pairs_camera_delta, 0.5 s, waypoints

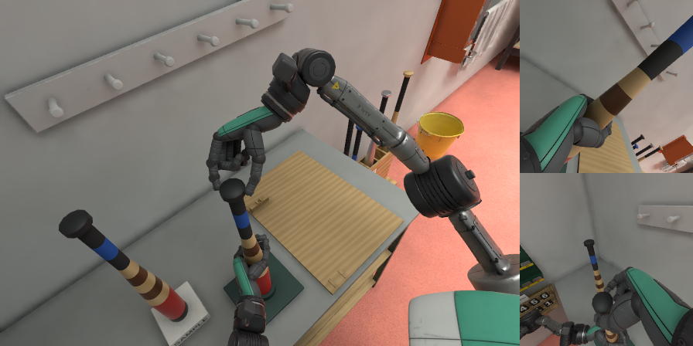R -44 19 459, -10 98 14, -95 -14 28, 26, tips 15 18 125, 15 75 126, 6 44 74, -10 40 66, -22 39 59. L 18 171 676, 63 -56 54, 78 42 -47, 0, tips 18 -52 118, 22 -61 122, 5 -42 108, -12 -88 122, -39 -108 100. Base. Camera 839, -11 -66 -75

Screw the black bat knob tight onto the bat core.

R: position x=+1 y=+1 z=+0 rotation rx=+2.0 ry=+11.5 rz=+13.0 grip=-19 thumb thumb_x=+3 thumb_y=+35 thumb_z=-11 index index_x=+5 index_y=-38 index_z=-14 middle middle_x=+0 middle_y=+0 middle_z=-4 ring ring_x=+0 ring_y=+0 ring_z=-4 little little_x=+2 little_y=+0 little_z=-4 | L: position x=-1 y=+1 z=+1 rotation rx=+0.0 ry=+0.6 rz=-0.5 thumb thumb_x=+1 thumb_y=-19 thumb_z=-10 index index_x=-1 index_y=+12 index_z=-5 middle middle_x=+0 middle_y=+4 middle_z=-3 ring ring_x=+0 ring_y=+1 ring_z=+0 little little_x=+0 little_y=+0 little_z=+0 | base forward=+0 left=+0 turn_left=+0.0
